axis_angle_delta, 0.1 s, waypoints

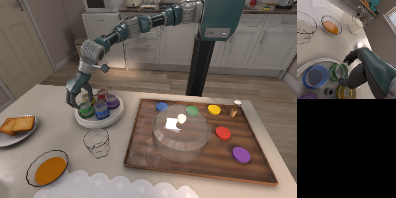R 626 -599 99, -3 -4 -100, 81 -58 0, 45, tips 15 15 125, 24 75 125, 7 75 126, -10 42 56, -22 41 51. Base. Camera 1086 -240 529, -76 -12 -63, -14 99 -2

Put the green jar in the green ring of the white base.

position: 0.1 0.1 -0.5; rotation: 0.91 -0.42 0.03 0.8; gripper: 3.0; thumb: 0.0 0.1 0.0; middle: 0.0 0.0 0.0; ring: 0.0 0.0 0.0; little: 0.1 -0.1 0.1
base: 0.0 -0.1 0.0
